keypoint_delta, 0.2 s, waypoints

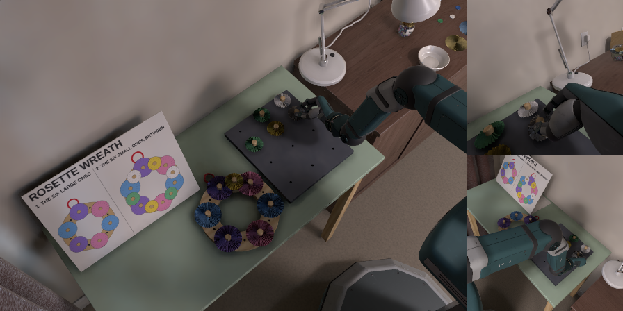R 211 1290 888, -77 59 22, 28 0 96, 3, tips 16 33 124, 16 59 125, 7 44 69. Base. Camera 2132, 0 87 49, 100 1 0

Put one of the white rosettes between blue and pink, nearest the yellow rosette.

R500488500501500504499500496t501511497i501489497m500500497 B500500500
